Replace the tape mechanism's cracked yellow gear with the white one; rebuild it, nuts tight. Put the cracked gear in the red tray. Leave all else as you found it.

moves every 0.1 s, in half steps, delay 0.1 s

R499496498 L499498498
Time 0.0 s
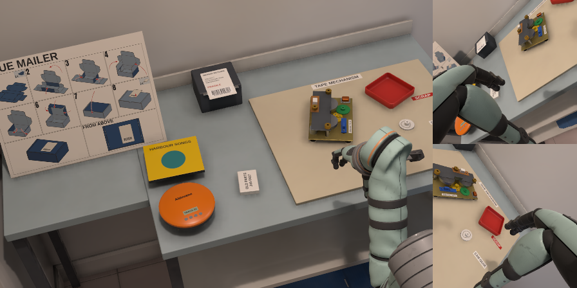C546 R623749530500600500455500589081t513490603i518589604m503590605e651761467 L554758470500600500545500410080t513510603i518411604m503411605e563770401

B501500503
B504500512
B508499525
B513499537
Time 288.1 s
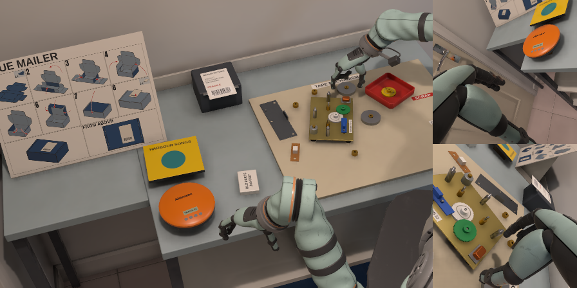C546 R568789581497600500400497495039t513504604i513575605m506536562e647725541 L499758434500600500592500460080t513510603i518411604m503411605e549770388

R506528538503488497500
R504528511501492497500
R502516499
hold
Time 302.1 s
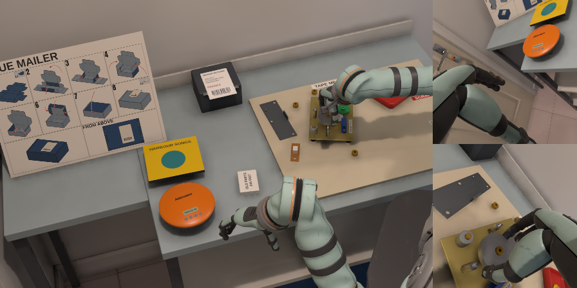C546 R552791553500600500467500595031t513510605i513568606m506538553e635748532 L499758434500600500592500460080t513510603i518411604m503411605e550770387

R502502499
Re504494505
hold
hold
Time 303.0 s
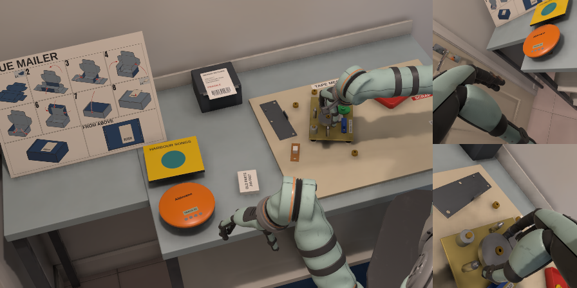C546 R553792553499600500467500595031t513510605i513568606m506538553e636747532 L499758434500600500592500460080t513510603i518411604m503411605e550770387

hold
hold
hold
R501498497
R501502497
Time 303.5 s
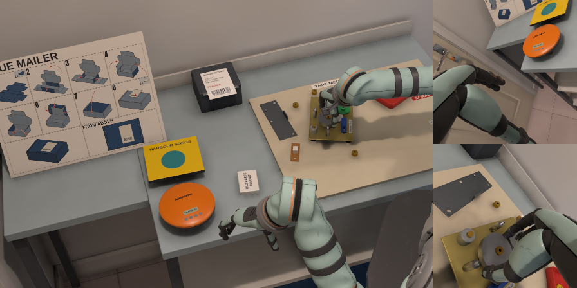C546 R553792553499600500467500595031t513510605i513568606m506538553e636747532 L499758434500600500592500460080t513510603i518411604m503411605e550770387

R501504497
R501506497
R501504497
hold
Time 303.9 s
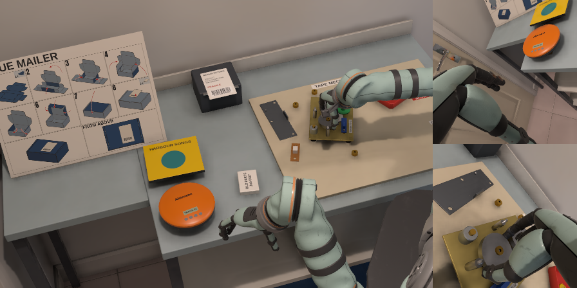C546 R553794553499600500467500595031t513510605i513568606m506538553e636748531 L499758434500600500592500460080t513510603i518411604m503411605e550770387

hold
hold
Rt501506500i500494500
Rt499500500i500499500
Rt500499500i500501500
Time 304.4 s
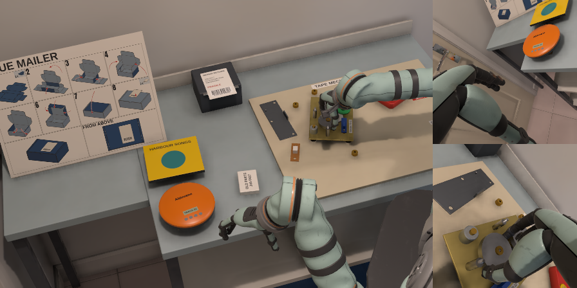C546 R553794553499600500467500595031t513509605i513569606m506538553e636748531 L499758434500600500592500460080t513510603i518411604m503411605e550770387

Rt500498500i500502500
Rt500498500i500502500
Rt500497500i500503500
Rt500496500i500504500m500499503
Rm500500505
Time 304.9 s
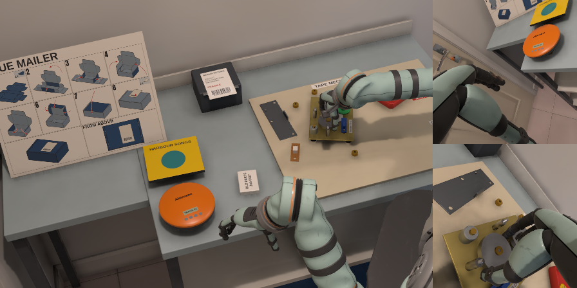C546 R553794553499600500467500595036t513506605i513572606m506538553e636748531 L499758434500600500592500460080t513510603i518411604m503411605e550770387

Rm500500505
Rm500500505
R501494497m500500504
R501488497m500499504
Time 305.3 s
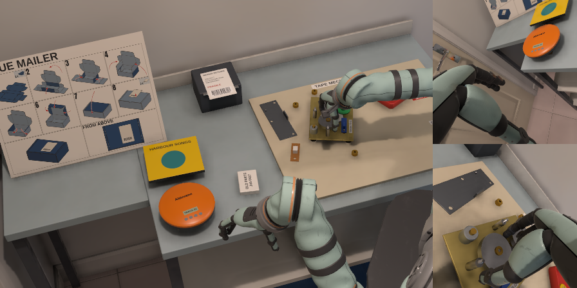C546 R553794553499600500467500595040t513503605i513574606m506537559e636748531 L499758434500600500592500460080t513510603i518411604m503411605e549770388

R501480497
R501472497
R499468498
R499468498
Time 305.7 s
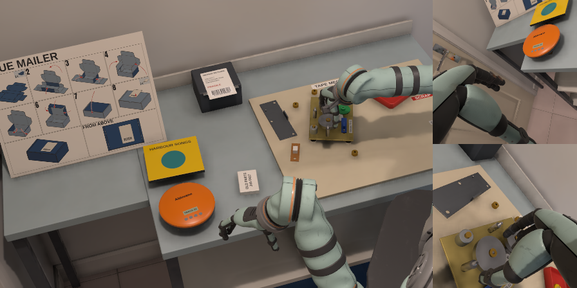C546 R553790553499600500467500595040t513503605i513574606m506536562e636747532 L499758434500600500592500460080t513510603i518411604m503411605e549770388

R501474497
hold
R501494497
hold
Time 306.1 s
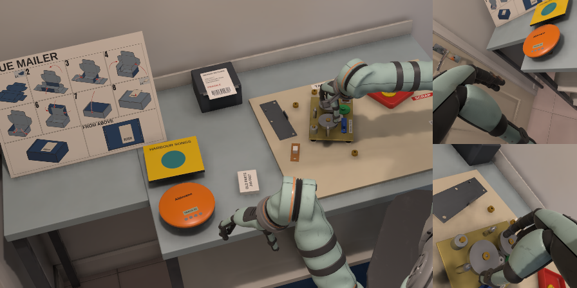C546 R553786553499600500467500595040t513503605i513574606m506536562e636746533 L499758434500600500592500460080t513510603i518411604m503411605e549770387

hold
Ri500501500m500500501
Rt500497500i501505500m499501510
Rt500492500i503510500m498512529
Rt500488499i504512499m498531539
Rt500489499i504509499m499549532
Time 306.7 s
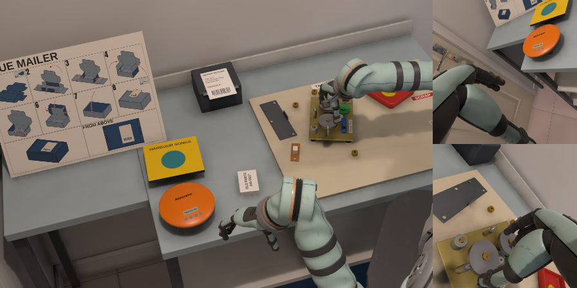C546 R553786553499600500467500595050t513498605i514582606m504540582e636746533 L499758434500600500592500460080t513510603i518411604m503411605e549770388

Rm500539515
Ri501502499m500524502
Rm500511499
hold
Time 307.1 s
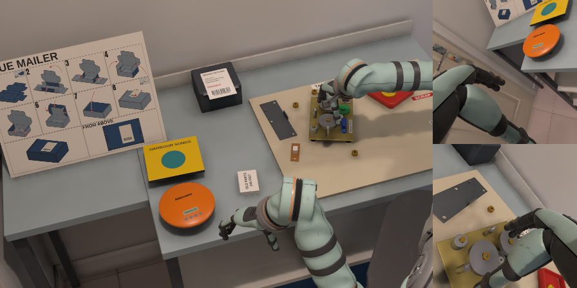C546 R553786553499600500467500595081t513490603i517586605m504585605e636746533 L499758434500600500592500460080t513510603i518411604m503411605e549770388

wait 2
Rm500501500
R499496498500498500500t500508501i500498500m500496500
R496496499500494500500t500514501i500493500m500490500
R492496503503486501500t500516501i500491500m500488500
